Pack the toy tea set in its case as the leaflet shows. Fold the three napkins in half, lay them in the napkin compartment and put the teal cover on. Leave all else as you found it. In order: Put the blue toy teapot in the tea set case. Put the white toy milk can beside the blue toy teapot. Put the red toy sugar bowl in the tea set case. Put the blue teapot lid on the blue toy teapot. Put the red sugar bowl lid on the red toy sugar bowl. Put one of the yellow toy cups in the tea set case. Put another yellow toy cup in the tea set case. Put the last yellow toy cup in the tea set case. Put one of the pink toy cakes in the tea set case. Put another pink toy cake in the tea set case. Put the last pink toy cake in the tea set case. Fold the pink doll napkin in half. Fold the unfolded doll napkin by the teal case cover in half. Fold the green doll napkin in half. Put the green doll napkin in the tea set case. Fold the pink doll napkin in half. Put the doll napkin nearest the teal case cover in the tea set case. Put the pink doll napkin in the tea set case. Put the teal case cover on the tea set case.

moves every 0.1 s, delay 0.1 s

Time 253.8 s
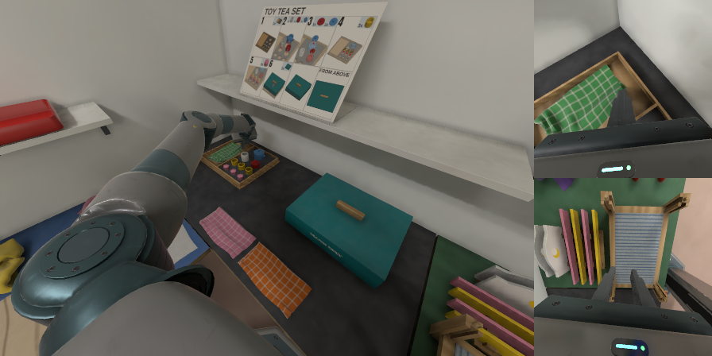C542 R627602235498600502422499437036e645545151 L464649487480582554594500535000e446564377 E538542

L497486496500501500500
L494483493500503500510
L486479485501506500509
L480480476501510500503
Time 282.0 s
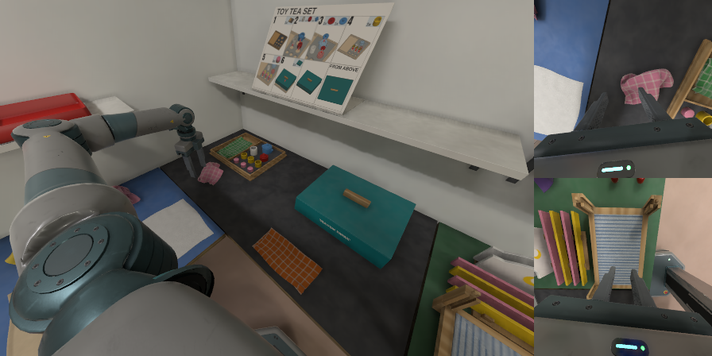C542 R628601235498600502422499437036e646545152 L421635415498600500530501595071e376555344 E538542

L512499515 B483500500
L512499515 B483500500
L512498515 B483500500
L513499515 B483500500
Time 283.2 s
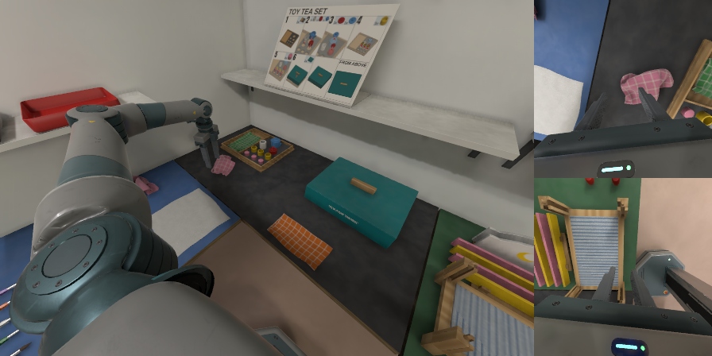C542 R627601235498600502422499437036e645544151 L434635431498600500530501595071e393552359 E538542

L509499511 B487500500
L509499511 B488500500
L508499510 B489500500
L508498509 B489500500
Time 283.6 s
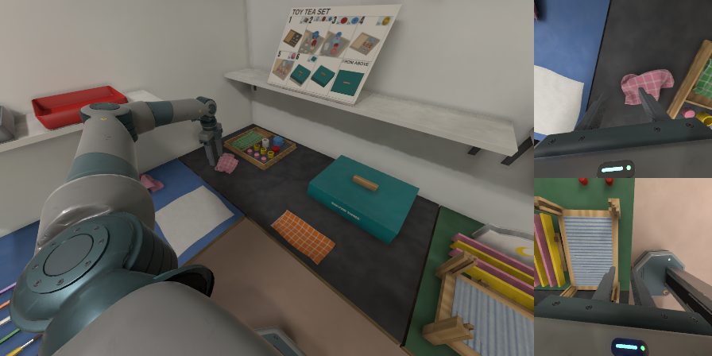C542 R627601235498600502422499437036e645544151 L438635436498600500530500595071e398552362 E538542

L507499508 B490500500
L506498507 B492500500
L506499506 B493500500
L505499506 B494500500
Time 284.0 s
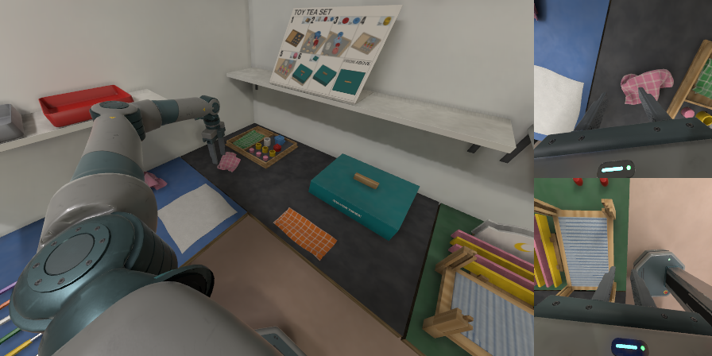C542 R627601235498600502422500437036e645544151 L441635439498600500530500595071e402552365 E538542

L504499504 B495500500
L503498503 B496500500
L502498502 B497500500
hold
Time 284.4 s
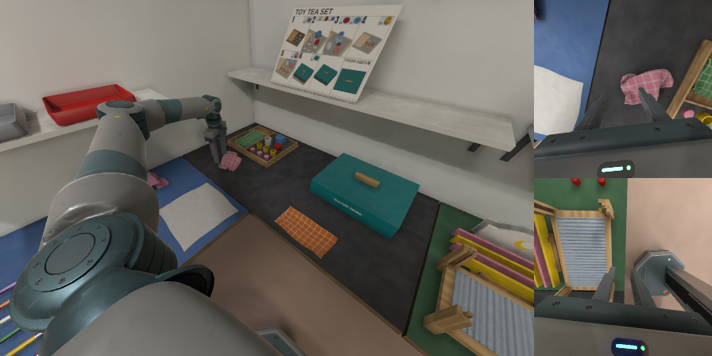C542 R627601235498600502422499437036e645544151 L442635441498600500530500595071e405552366 E538542

L501499500
hold
hold
hold
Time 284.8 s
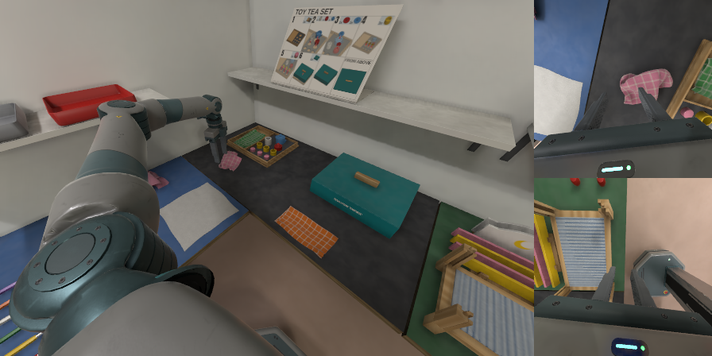C542 R627601235498600502422499437036e645544151 L442635441498600500530500595071e405552366 E538542

L500499499500504500497
L501499499500508500496
L502499499500513500500
L503499498500517500500
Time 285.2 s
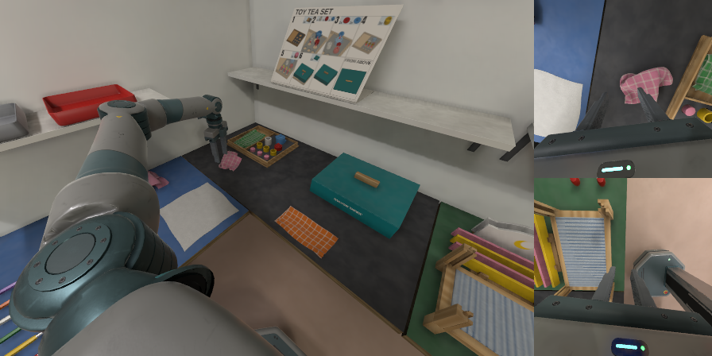C542 R627601235498600502422499437036e645544151 L443635441498600500536500593067e405552366 E538542

L503499498500520500500
L503499498500521499496
L503499499500521499500
L503500499500521500500
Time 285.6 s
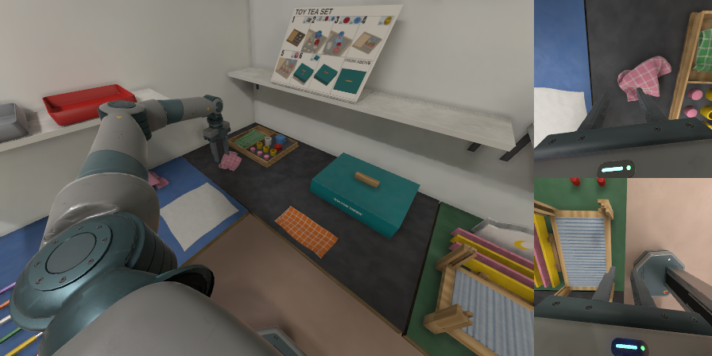C542 R627601235498600502422499437036e645544151 L444635441499600501558500582063e405553366 E538542

L503500499500521500500
L503500499500521500497
L503499499500521500500
L503499498500521500500
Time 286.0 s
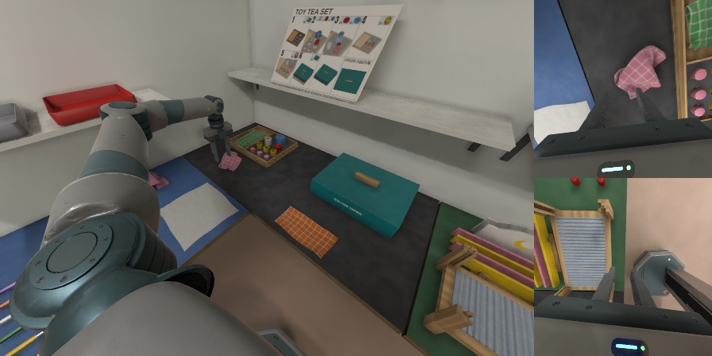C542 R627601235498600502422499437036e645544151 L445636441499600501577500563060e405553366 E538542

L503499498500520500500
L502499498501520499496
L502499499501520499500
L502499499500521500500
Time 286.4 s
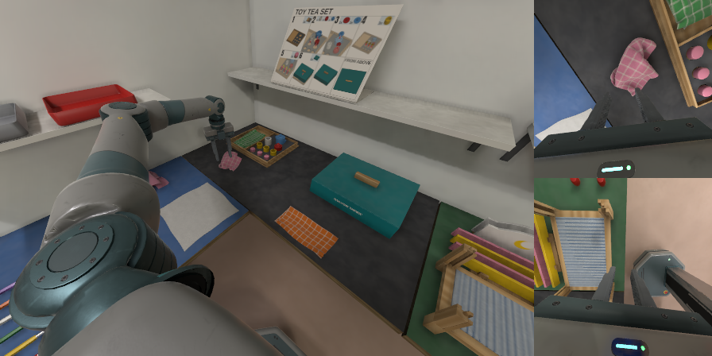C542 R627601235498600502422499437036e645544151 L446636441500600501591500541056e405553366 E538542

L503500499500521500500
L504500499500521500496
L503500499500521500500e502498502
L503499498500521500500
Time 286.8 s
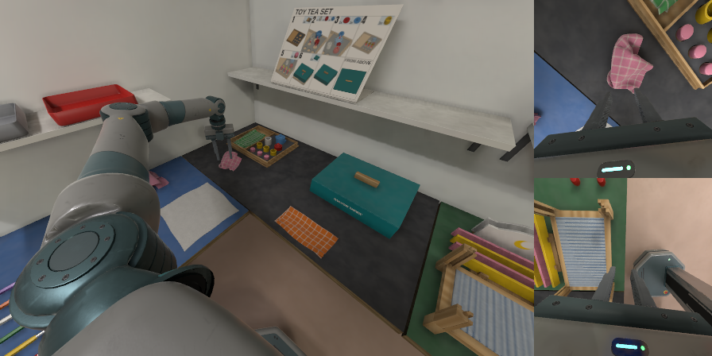C542 R627601235498600502422499437036e645544151 L447636441500600501599500516052e406554366 E538542

L503499498501521500500
L503499498501520500497
L503500499500520500500
L504500500500520500500
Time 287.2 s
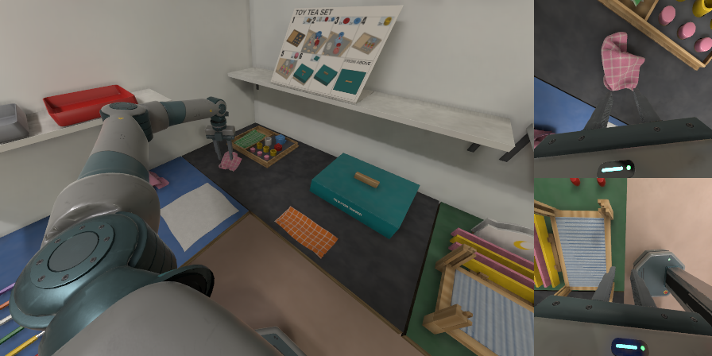C542 R627602235498600502422499437036e645545151 L448637440500600502599500490049e406554366 E538542

L504501500500521500500
L504501499500521500496
L504502499500521500500
L504502499500521500500
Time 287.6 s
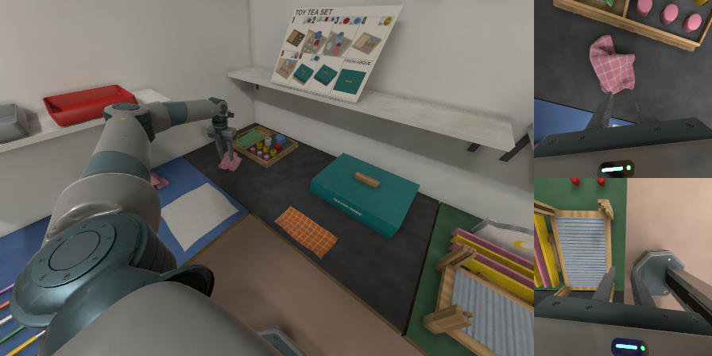C542 R627602235498600502422499437036e645545151 L450637440500600501593500464045e407554367 E538542

L504502500500521500500
L504501500500520500497
L504501499500520500500
L504501499500521499500
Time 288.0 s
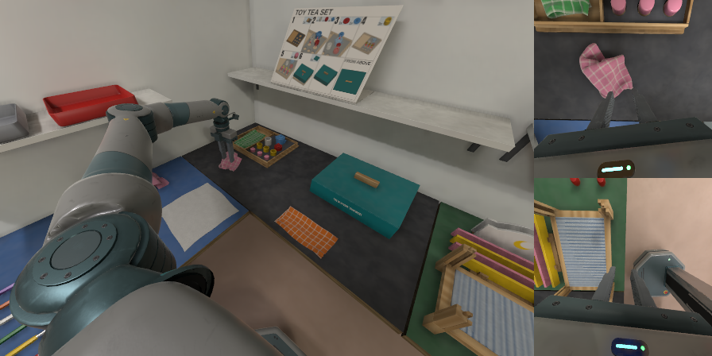C542 R627602235498600502422499437036e645545151 L451638441501600501581500441042e408555368 E538542

L504502499500521499500
L504502500500521500497e506499503
L505501500500520500500e507498503
L505501500500520500500
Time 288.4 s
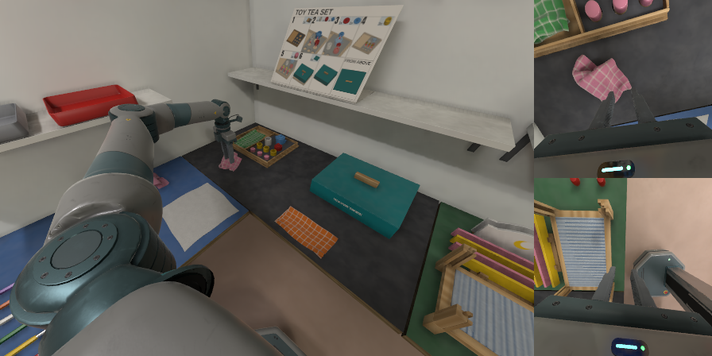C542 R627601235498600502422499437036e645544151 L453639441501600501563500422039e409555368 E538542

L504501499500521500500
L503502499500521500497
L503502499500521500500
L504503500500520500500
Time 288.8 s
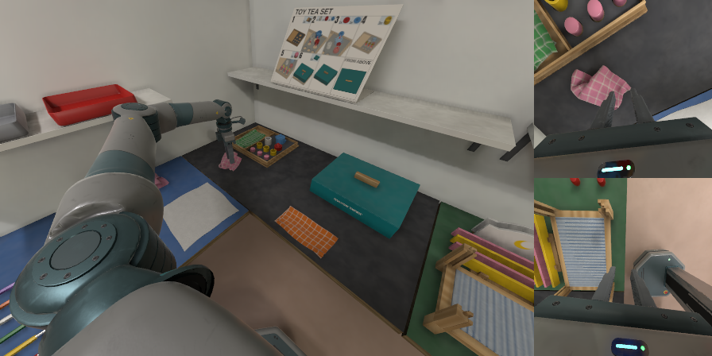C542 R627601235498600502422499437036e645544151 L454640441501600500540500408036e410555369 E538542

L503509500501518500500
L501515501502515500500
L500517502502511500500
L500514502502507500500
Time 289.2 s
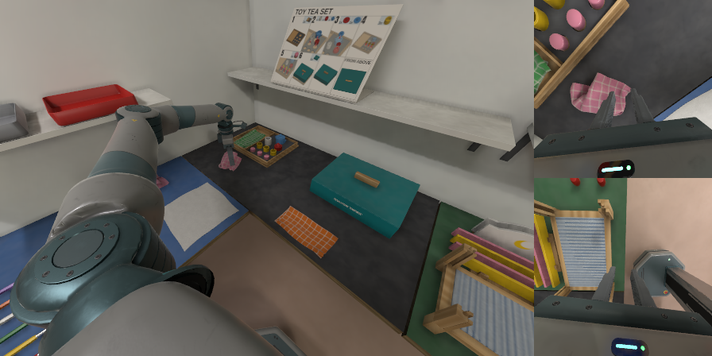C542 R627601235498600502422499437036e645544151 L455644441501600501519501402036e411557369 E538542

L500508501501504500500
hold
hold
hold
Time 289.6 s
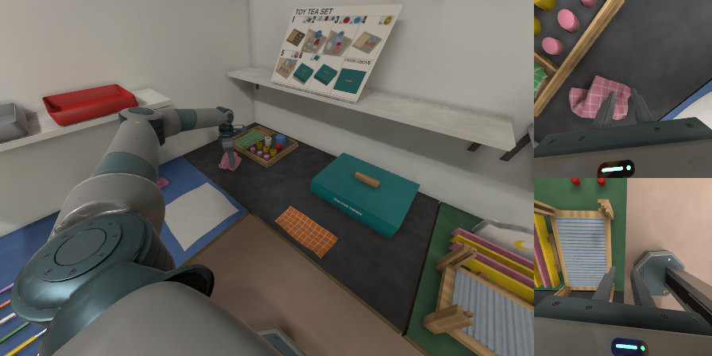C542 R627601235498600502422499437036e645544151 L455647442501600502514502401036e412558369 E538542

L499501499
L499503499
L500505499
L500506499
L500507499
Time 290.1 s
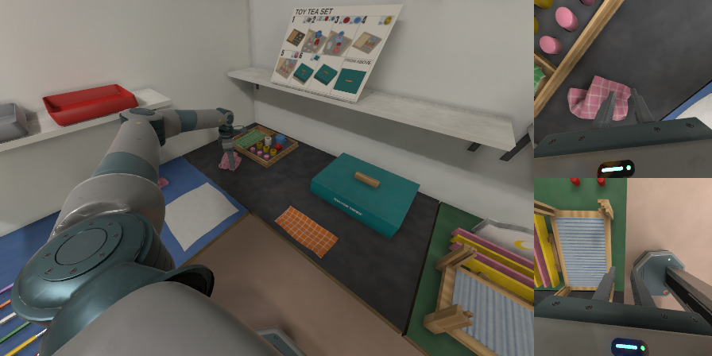C542 R627601235498600502422499437036e645544151 L455649442501600502514502401036e412559369 E538542

L500507499
L500508499
L500508499
L499506499
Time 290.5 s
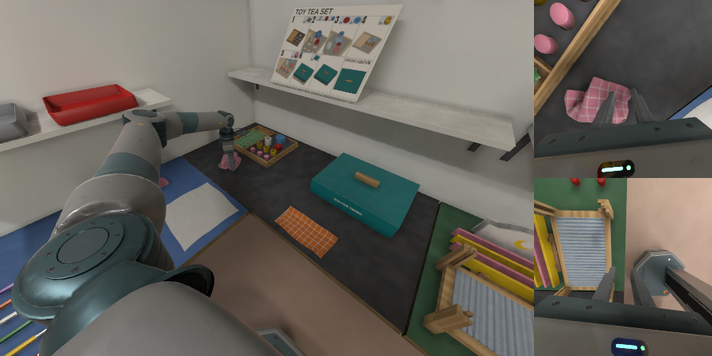C542 R627601235498600502422499437036e645544151 L455652442501600502514502401036e413560370 E538542

L500504499
hold
L500501499
hold
hold
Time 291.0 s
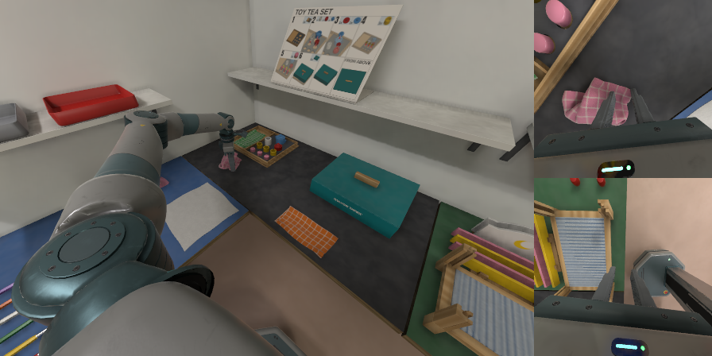C542 R627601235498600502422499437036e645544151 L455653442501600502514502401036e414561370 E538542

L499501500501500500496
L499501501501500500490
L499501502
L499501503500500500497
L499501503
